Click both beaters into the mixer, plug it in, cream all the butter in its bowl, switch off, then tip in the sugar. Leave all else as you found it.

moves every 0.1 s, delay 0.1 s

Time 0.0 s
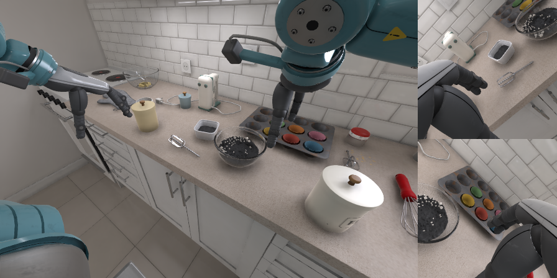C538 R539549317500600500556500583096t515488623i521606624m504606625e583513252 L439556332500600500444500417096t515512623i521394624m504394625e381557283 E534538

hold
E490498
E465494
E433488
E406483
E395480
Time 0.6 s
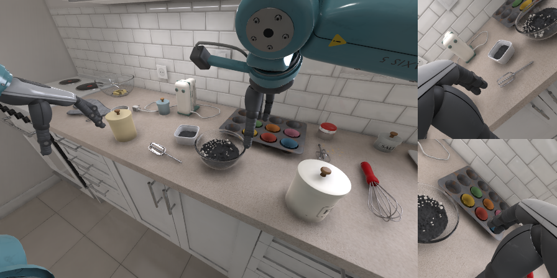C536 R522550322500600500540500592096t515488623i521606624m504606625e577514266 L421557319500600500460500408096t515512623i521394624m504394625e373557261 E524536

E404482
E433487
hold
hold
hold
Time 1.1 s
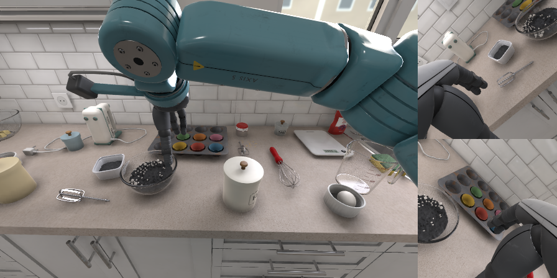C532 R483552321500600500501500600096t515488623i521606624m504606625e555516292 L391559279500600500499500400096t515512623i521394624m504394625e370559206 E501532

hold
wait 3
R500496499 L500497499e499505506
R500489499e501485494 L500490499e498506517
R500482499e501476491 L500482499e498501523
R500479500e501474491 L500480500e499496522
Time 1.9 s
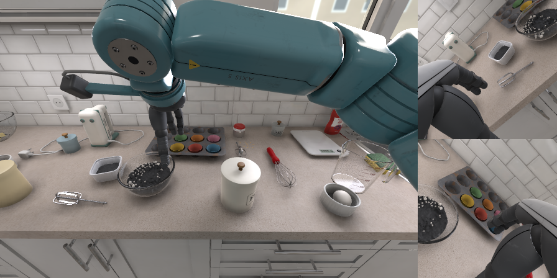C532 R482551322500600500500500600096t515488623i521606624m504606625e555515291 L391558278500600500500500400096t515512623i521394624m504394625e370562209 E500531

R500484500e500479493 L500484501e500496519
R500494501e500489497 L500492502e501502518
R500500502 Le501506512
hold
hold
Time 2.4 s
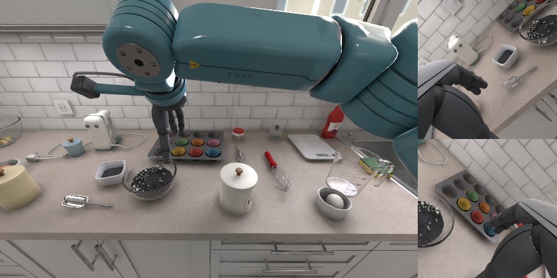C532 R482552325500600500500500600096t515488623i521606624m504606625e555514291 L391559282500600500500500400096t515512623i521394624m504394625e370569222 E500531

hold
hold
hold
R499501498498500502500
R497504495495501505500e504501501
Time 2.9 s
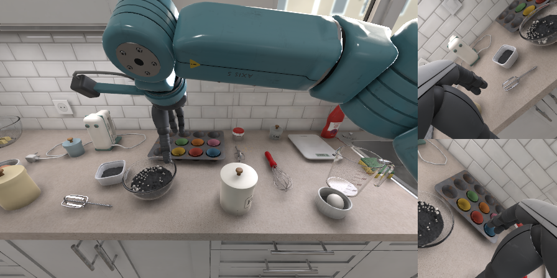C532 R482552325500600500500500600096t515488623i521606624m504606625e555513291 L391559282500600500500500400096t515512623i521394624m504394625e370569222 E500531

R495506491492501508500e507501501
R493507488489501510500e509503502
R491507485486502513500e509504503
R490506481483504516500e512504503
R488504477479506518500e513507504
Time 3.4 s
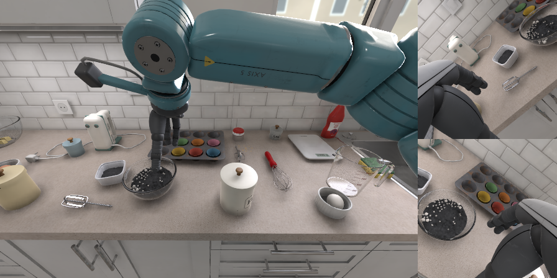C532 R478555318481596481501520598096t515488623i521606624m504606625e558515292 L391559282500600500500500400096t515512623i521394624m504394625e370569222 E500531

R487500475476507520500e516508504
R486494473473509522500e518509504
R487488472469511523500e521509503
R488480472465513524500e521510503
R489472476461516524500e523511502
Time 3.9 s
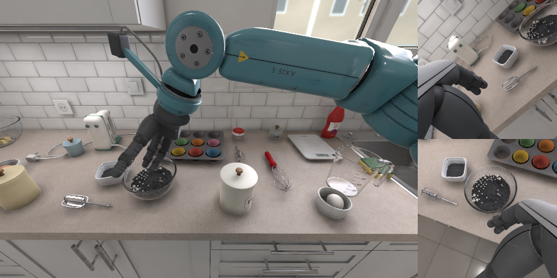C532 R469551302442562447499565576096t515488623i521606624m504606625e567519294 L391559282500600500500500400096t515512623i521394624m504394625e370569222 E500531

R491464481457518524500e524511501
R495458488454519523500e525514501
R500453497451520522500e526515500
R506451508447521521500e527516498
R512452520444521520500e528517498
